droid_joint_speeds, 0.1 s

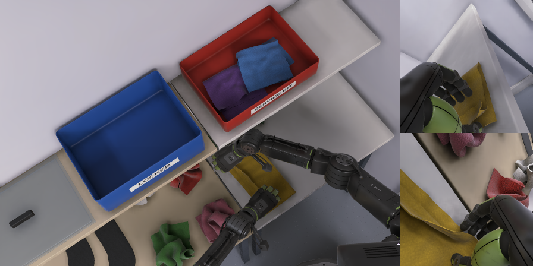R joints 67 -1 -65 38 71 -58 -71, 636 25 29, 36 -18 -91, -5 98 -21, 35, tips 15 22 124, 21 72 126, 4 72 125, -13 72 122, -28 73 109. L joints 68 40 -99 104 72 -21 -23, 434 8 28, 25 -21 -95, -7 97 -24, 39, tips 15 -19 124, 21 -74 125, 4 -73 126, -13 -73 122, -28 -75 109. Torso joints 407. Base. Camera 51 321 1932, 36 -13 -92, -55 -83 -10

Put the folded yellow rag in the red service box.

[0.00, 0.00, 0.00, 0.00, 0.00, 0.00, 0.00, 0.66, 0.000, 0.000, 0.000, 0.000, 0.000, 0.000, 0.000, -0.011, 0.000, 0.000, 0.000, 0.000, 0.000, 0.000, 0.000, 0.00, 0.00, 0.00, 0.00, 0.00, 0.00, 0.00, 0.61, 0.000, 0.000, 0.000, 0.000, 0.000, 0.000, 0.000, 0.000, 0.000, 0.000, 0.000, 0.000, 0.000, 0.000, 0.000, 0.000, 0.000, 0.000, 0.00]
